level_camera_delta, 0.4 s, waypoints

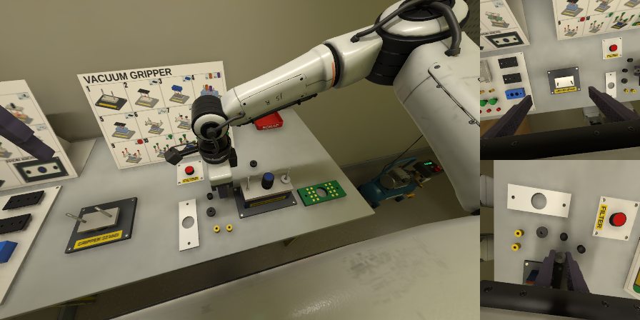R -53 430 233, 0 100 0, -24 0 97, 23. L -401 203 164, 0 100 0, 97 0 24, 128. Base. Head -14 51. Camera 1286, 0 78 63, 100 0 0

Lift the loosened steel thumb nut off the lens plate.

R500515500500500500477 L501500500 B500500500 E500499
